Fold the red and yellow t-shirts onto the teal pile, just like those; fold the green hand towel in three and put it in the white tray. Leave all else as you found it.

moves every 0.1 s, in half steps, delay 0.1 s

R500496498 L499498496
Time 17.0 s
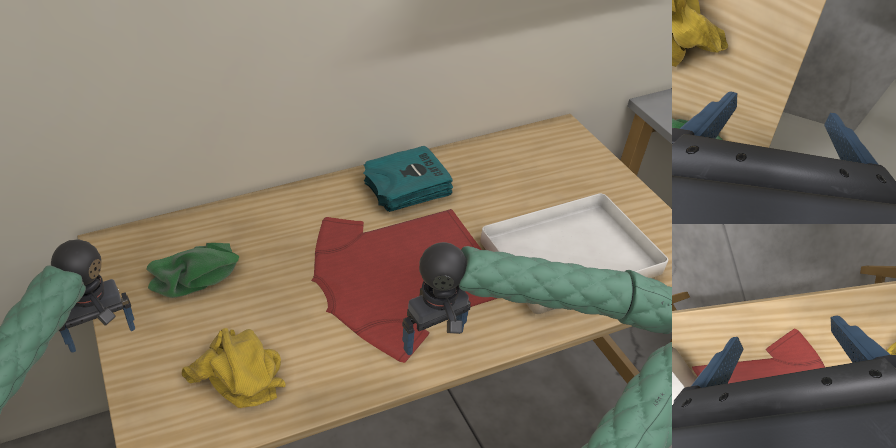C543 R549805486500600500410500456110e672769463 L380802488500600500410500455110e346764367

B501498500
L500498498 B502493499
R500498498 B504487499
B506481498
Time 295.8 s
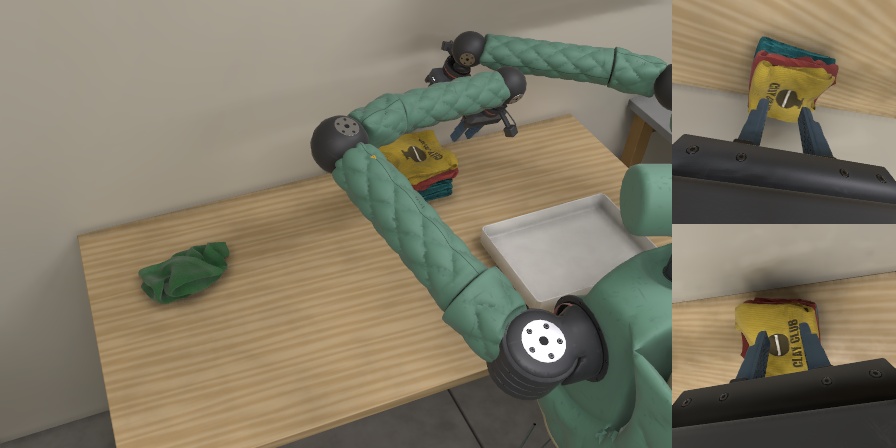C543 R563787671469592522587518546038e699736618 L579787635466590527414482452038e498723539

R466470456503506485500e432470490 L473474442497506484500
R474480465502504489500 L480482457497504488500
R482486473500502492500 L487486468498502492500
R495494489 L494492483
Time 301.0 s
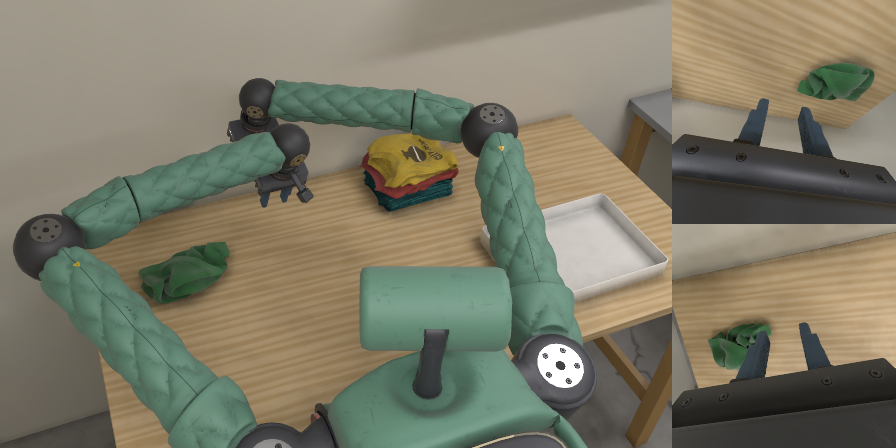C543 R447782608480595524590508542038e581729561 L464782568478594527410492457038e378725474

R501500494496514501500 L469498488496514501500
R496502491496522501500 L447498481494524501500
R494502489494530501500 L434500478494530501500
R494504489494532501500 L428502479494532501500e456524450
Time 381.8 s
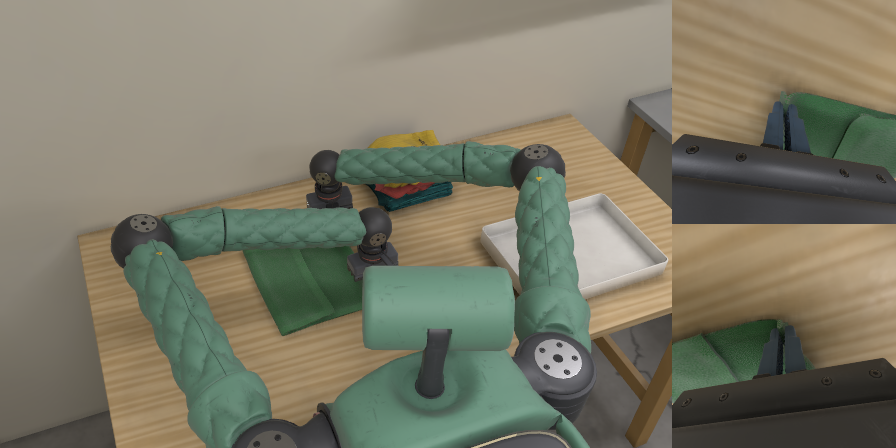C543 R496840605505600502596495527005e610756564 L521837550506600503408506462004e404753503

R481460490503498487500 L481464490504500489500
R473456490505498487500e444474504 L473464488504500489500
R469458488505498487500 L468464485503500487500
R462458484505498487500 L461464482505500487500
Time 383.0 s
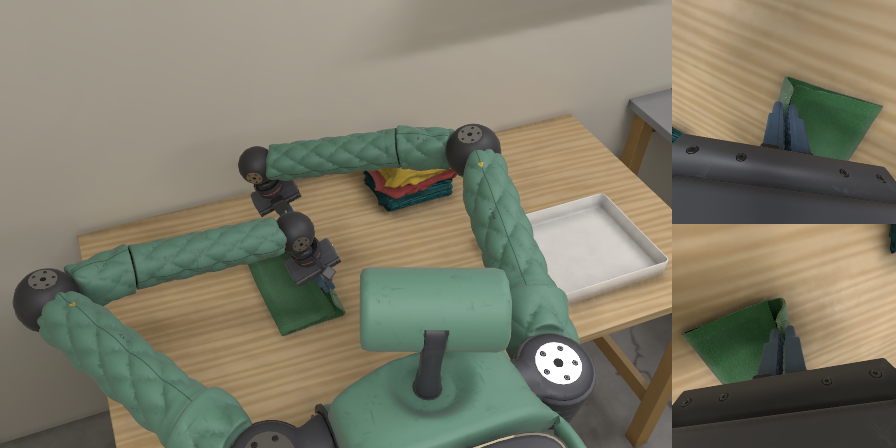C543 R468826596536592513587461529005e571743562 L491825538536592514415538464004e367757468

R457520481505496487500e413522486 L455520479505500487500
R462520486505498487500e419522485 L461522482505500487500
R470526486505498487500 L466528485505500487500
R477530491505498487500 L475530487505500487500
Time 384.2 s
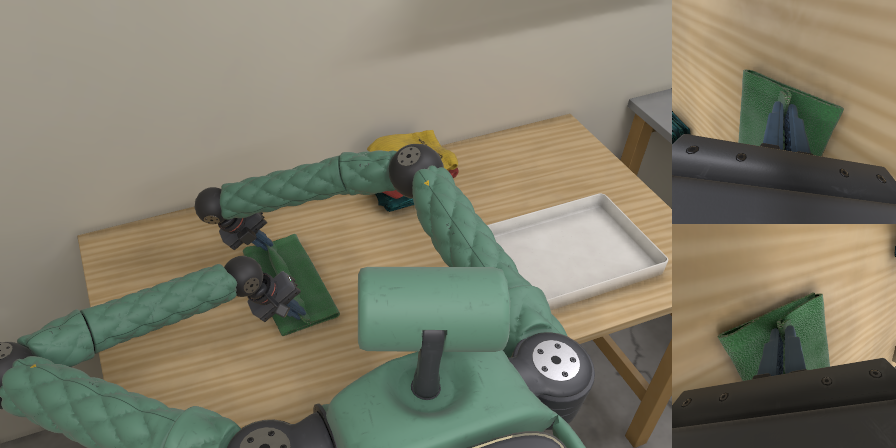C543 R456841591553582520577443529005e545752557 L479840533554582520425557468004e353775444

hold
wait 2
R506498501 L504496499
L506496501
hold
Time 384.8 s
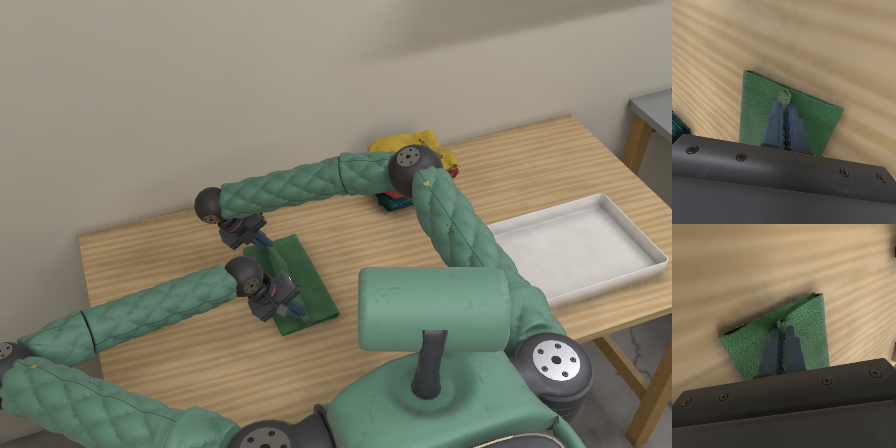C543 R456841592554582520576443530005e545752557 L479839533554582520425557468004e353775444

hold
hold
R504496499500500500540e487508495 L504496499500500500540
R508492500500500500540e491504496 L508494500500500500540
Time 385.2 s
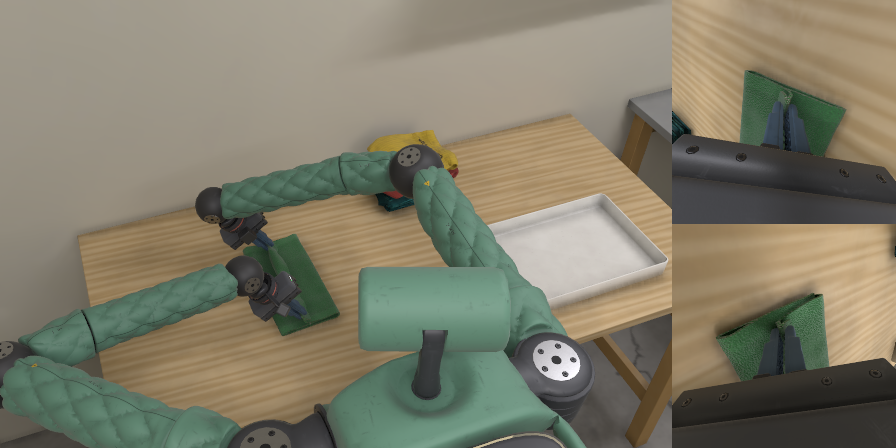C543 R457841592554582520577443530005e545752557 L479839534554582520424557468004e353775445

R513488503500500500540 L513488503500500500540
R517484504500500500537 L517486504500500500540
R519484504 L519484504500500500523
R517486502 L517486504
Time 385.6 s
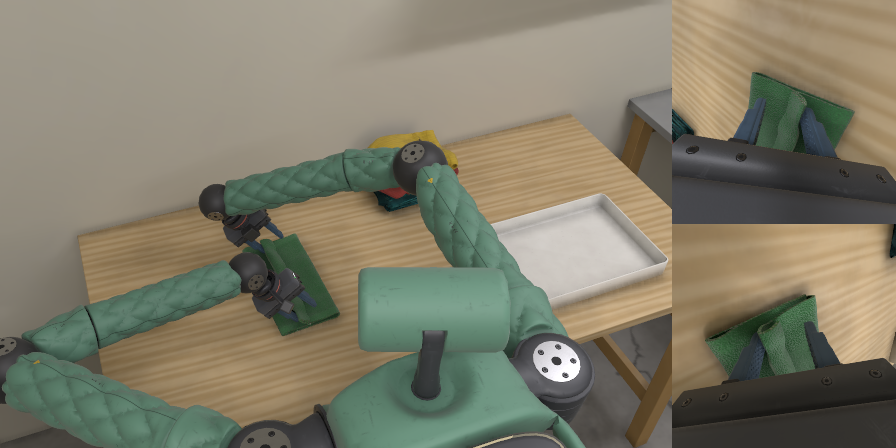C543 R460839593554582520577443530050e548750558 L482837535554582520425557468050e355774447

R506490501500500502500 L508490500500500502500
R495492497499500504500 L497496497499500506500
R486496493496500511500 L484500491496500511500e504486507
R479498488495500515500 L477502489495500513500
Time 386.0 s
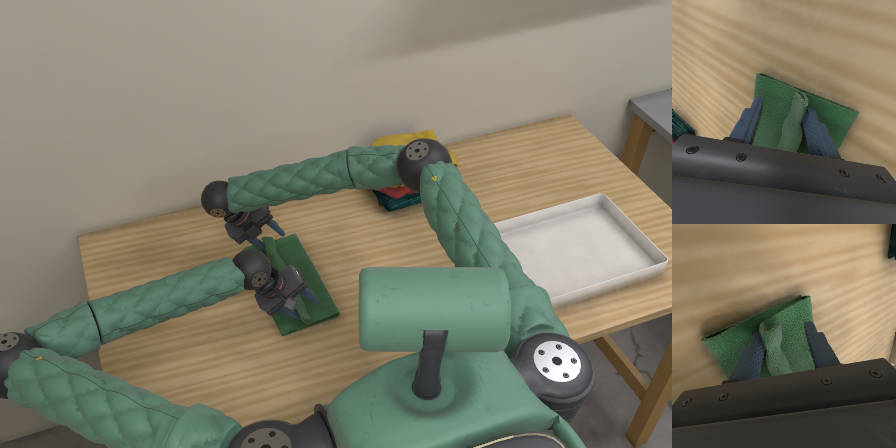C543 R458837592550584519579446530050e550749558 L481837534550584519422554467050e355772448

R470498486494500518500 L470502486494500518500
R462498484492498520500e491520498 L466502485493500522500
R459498482491498524500e490522500 L462502484491500524500
R461498482491498524500 L464500485491500524500
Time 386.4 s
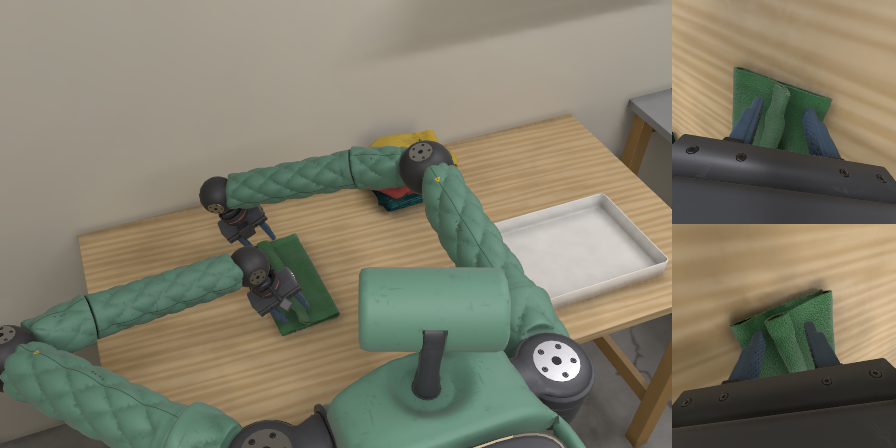C543 R451838590537592515585460534050e551751559 L474838531537592515415540465050e355766448

R466498483491498523500 L468500485491500524500
R468494486491500523500 L471496488491500524500
R475494489493500522500 L477494489491500523500
R482492492492500520500 L484492491492500520500
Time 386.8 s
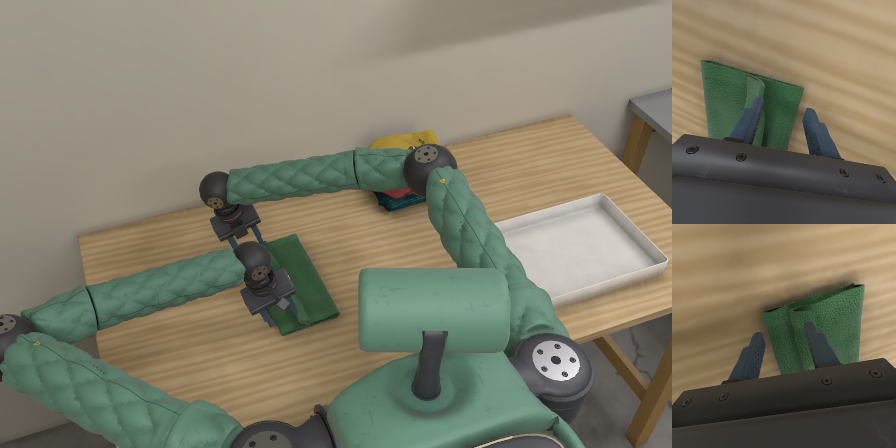C543 R443838587522597509590477536050e554755560 L467838529521597508410523463050e356761451

R490492494495500513500 L493492495e507484515
L500496498499500504500e506494511
hold
hold
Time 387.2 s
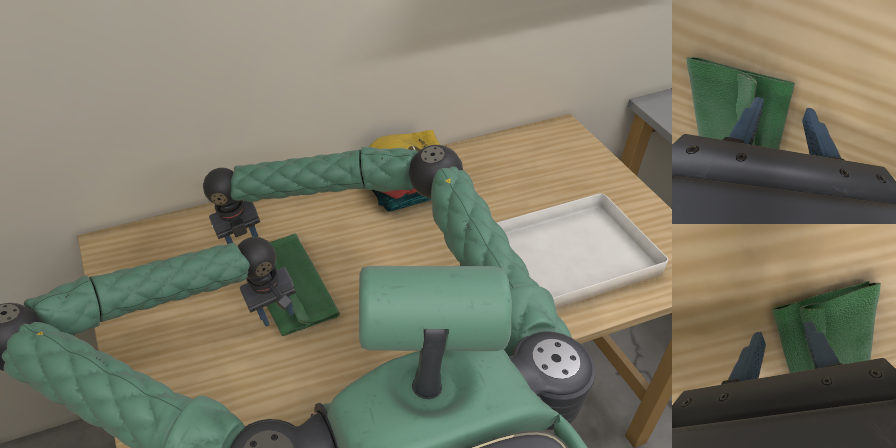C543 R442837586516598507591483537050e556756561 L466837528516598507409518462050e357758453

R512494497499498504500 L508494507499500504500
R521490493498498509500 L514490515496500509500
R533490491495498513500 L520490526495500513500
R538492488492498518500 L524492534494498518500
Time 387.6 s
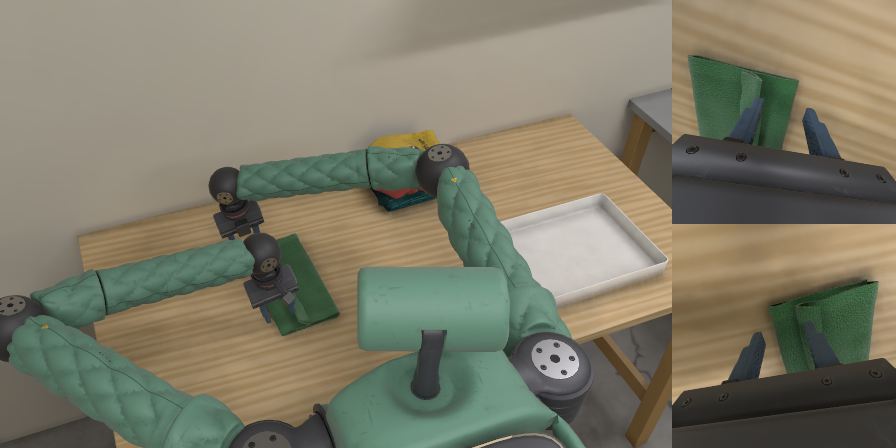C543 R445836585510599505592489538050e563756563 L468836532511599504408512462050e361756460

R542494487490498519500e566522512 L523494538492498520500
R542496485490498519500e563522509 L521496540492498520500
R539502483494498518500 L519502541492498518500e551492567
R535512484495498513500 L518512535493500514500e553500562
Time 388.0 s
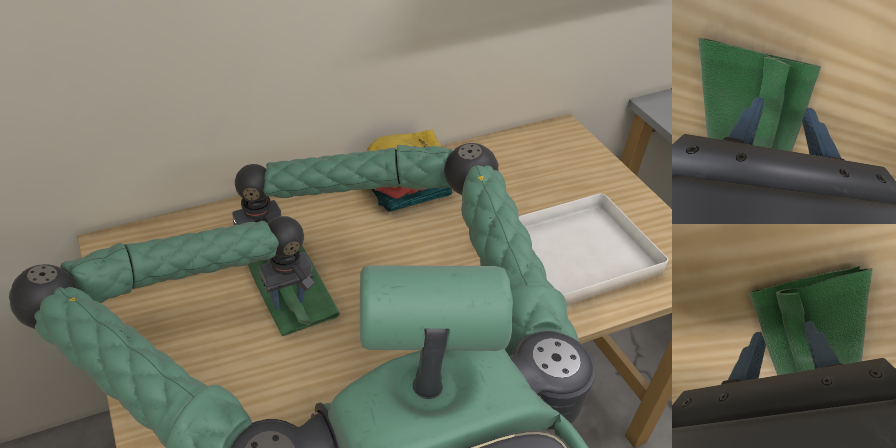C543 R454837582497600499592503540050e579759565 L472837540497600498408496460050e371753473

R526516488494498511500 L514516528496500511500
R515528493496500509500 L506528511498500509500
R505526497497500505500 L501524504
R502516498 L500516500
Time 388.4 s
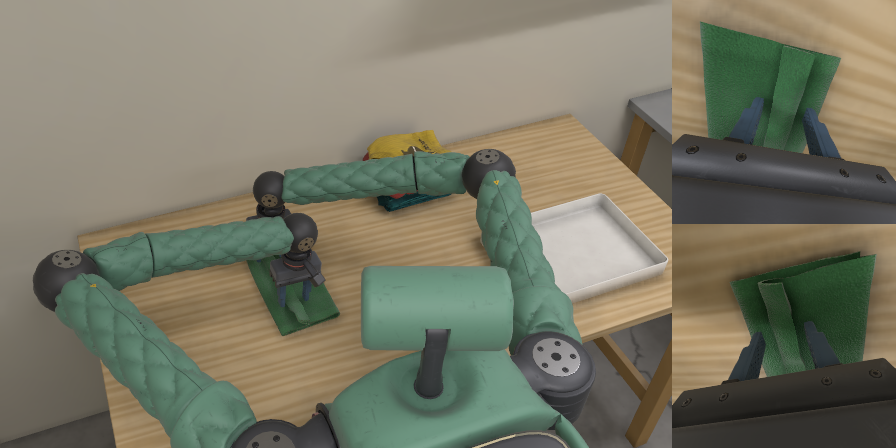C543 R457842581490599496591511540050e586763565 L474841544491599496409490461050e377753480

L502508498
hold
hold
hold
hold
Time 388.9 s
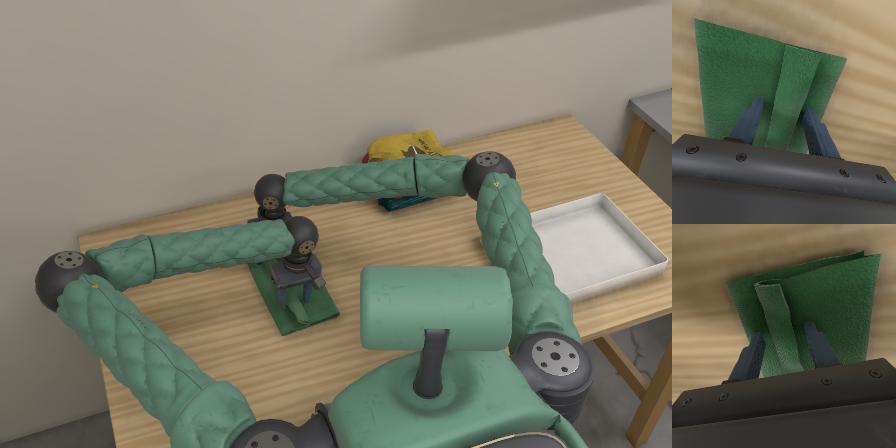C543 R457843581490599496591511540050e586764565 L474843544491599496409490461050e377754480

hold
R500498498
L500498498
hold
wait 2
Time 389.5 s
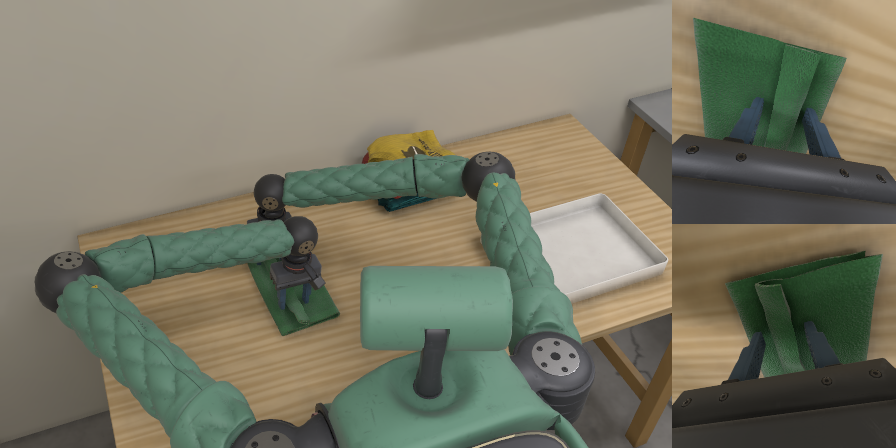C543 R457843581490599496591510540050e586764565 L474843544491599496409490461050e377754480

R495496497 L497496495
R489496494 L490496492
R481496490 L481496490
R479496486 L477498489
R474496485 L475496487
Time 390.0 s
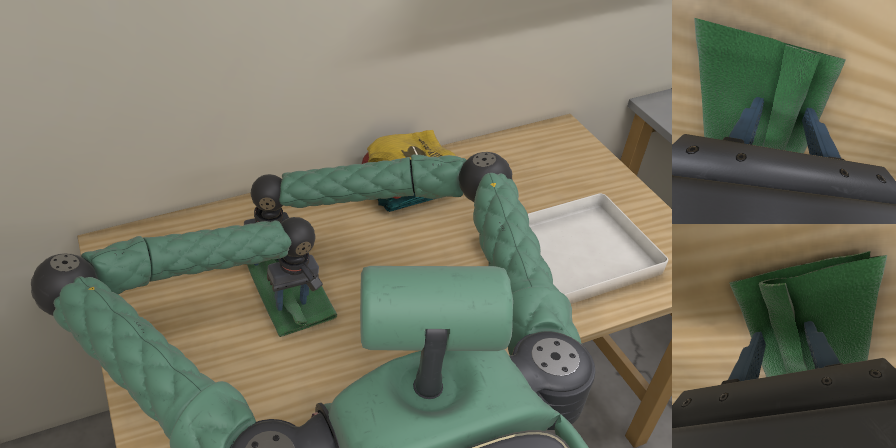C543 R454842579490599496591511540050e582764565 L471842543491599496409490461050e374754477

R474496485 L475496487
R474496485 L475494487e486498483
R474494485 L474494485
R475494487e462504496 L476494485
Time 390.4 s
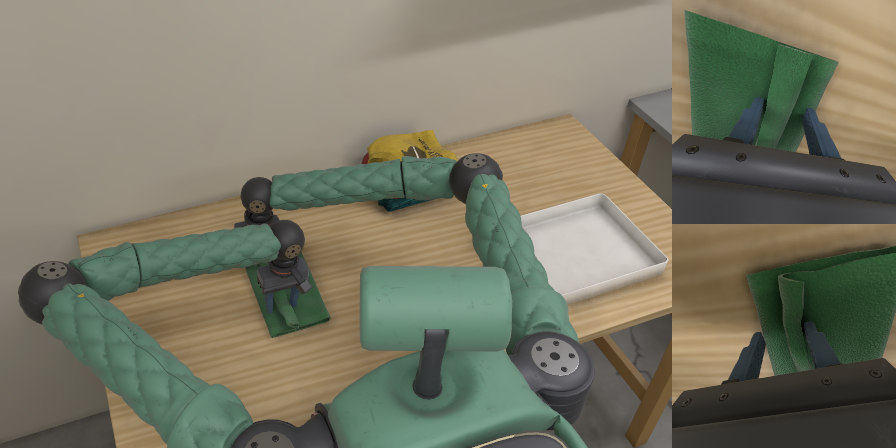C543 R448842577491599496591510540050e577765565 L465842540491600496409490461050e370753472

R477494489 L475496487
R477496487 L477496489
R479496488 L479496488
R481490490 L481490490
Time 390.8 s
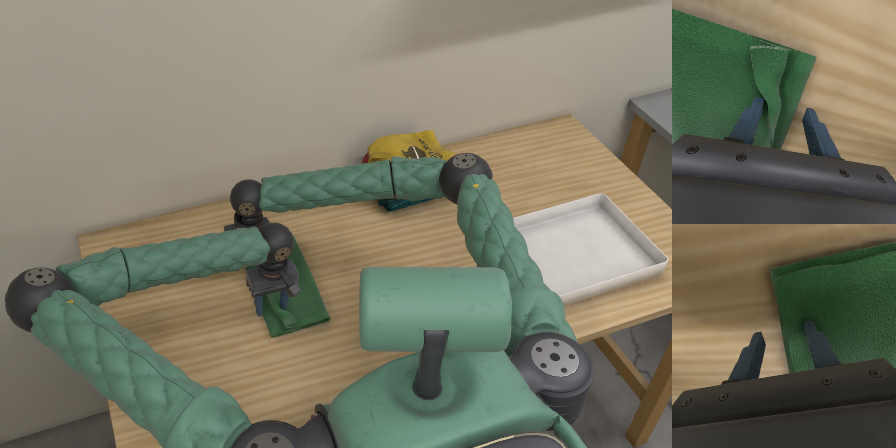C543 R442842574491599496591510540050e572764564 L460842538491600496409490461050e367753467

R486488491 L486488491
R492490493 L494490493
R500494498
L502496500
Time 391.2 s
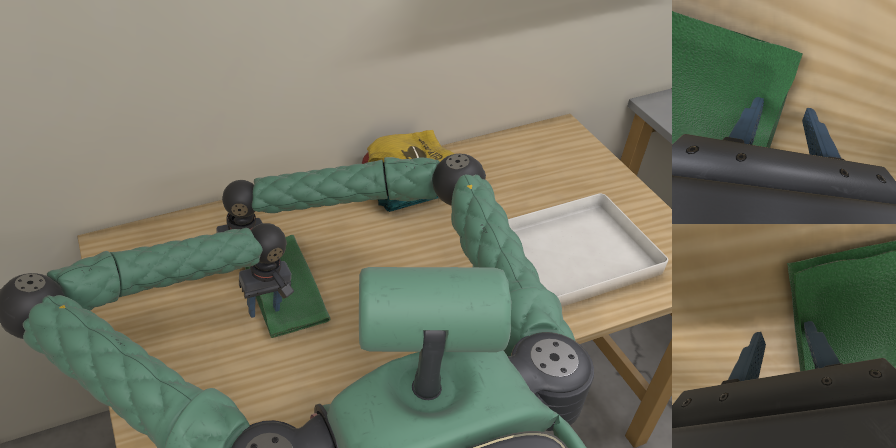C543 R439840573491599496591510540050e569764564 L457840536491600496409490461050e365753465

hold
hold
hold
R503496497
hold
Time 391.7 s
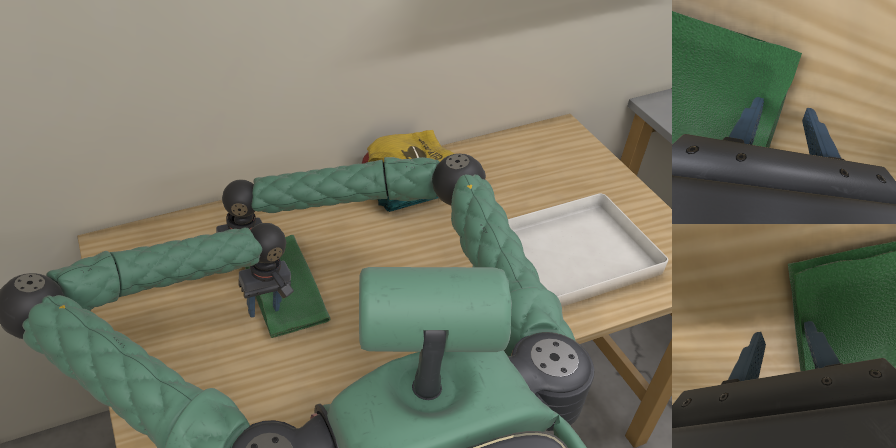C543 R440840573490599496591510540050e570764564 L456840536491599496409490461050e365752465

R504496499
hold
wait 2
R503492505502502498500 L504492499502500498497
R507486513503502493500 L508488498503502495500
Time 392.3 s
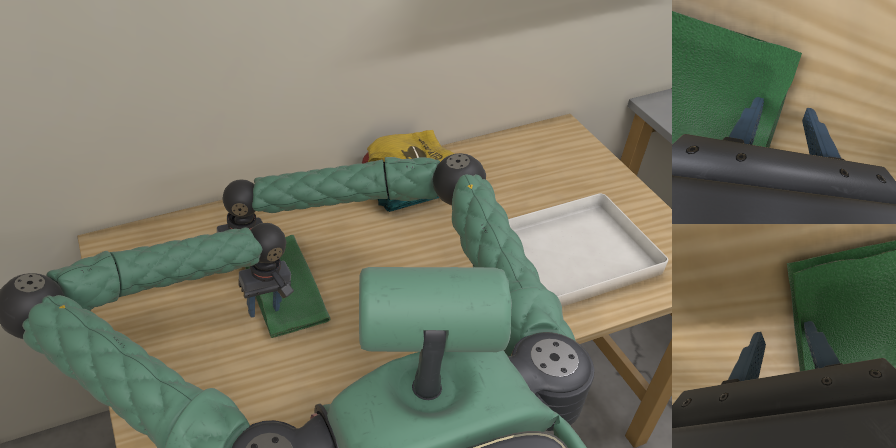C543 R440840574491600496591510540050e569763564 L457840536492600496408491461050e365753464

R509482521506504489500 L513484493504504491500
R512484528507506484500 L520484487505506485500
R516490533507508484500 L523490483506506482500
R519498533507508484500 L524500478507506484500
